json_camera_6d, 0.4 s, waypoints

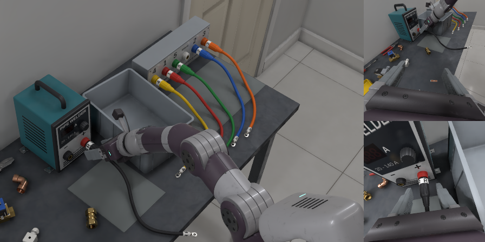R -245 84 1635, -71 15 68, 59 -41 70, 60. L -257 332 1248, -3 -30 95, 90 41 16, 94. Camera 1343, 9 -68 -73
{"right": {"position": [-0.245, 0.084, 1.635], "rotation": [-0.384, -0.901, -0.203, 0.587, -0.407, 0.700], "gripper": 0.060}, "left": {"position": [-0.257, 0.332, 1.248], "rotation": [0.441, -0.861, -0.254, 0.897, 0.412, 0.159], "gripper": 0.094}}

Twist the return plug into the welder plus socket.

{"right": {"position": [-0.197, 0.080, 1.571], "rotation": [-0.466, -0.836, -0.290, 0.615, -0.541, 0.574], "gripper": 0.075}, "left": {"position": [-0.257, 0.333, 1.247], "rotation": [0.441, -0.861, -0.254, 0.897, 0.413, 0.159], "gripper": 0.094}}
